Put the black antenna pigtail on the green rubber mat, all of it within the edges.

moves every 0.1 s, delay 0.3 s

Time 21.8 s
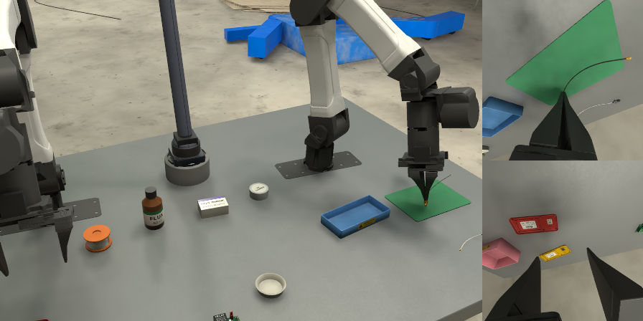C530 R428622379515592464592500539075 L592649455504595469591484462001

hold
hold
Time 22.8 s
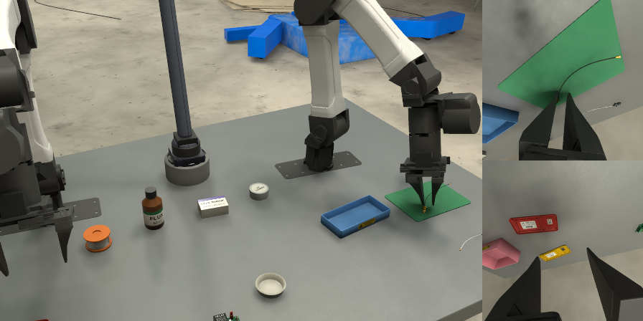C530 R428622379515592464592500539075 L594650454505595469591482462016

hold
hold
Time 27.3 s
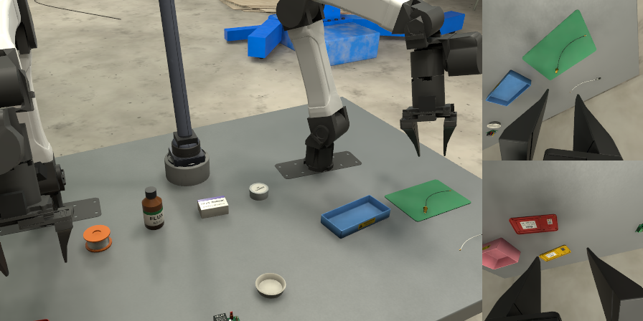C530 R428622379515592464592500539075 L592624459506595468591482463044

hold
hold
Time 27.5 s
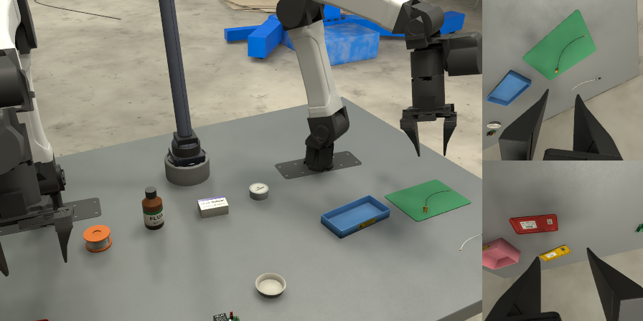C530 R428622379515592464592500539075 L592624459506595468591482463044

hold
hold
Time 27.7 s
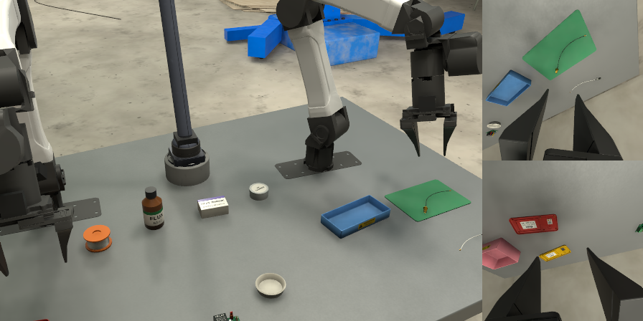C530 R428622379515592464592500539075 L592624459506595468591482463044

done
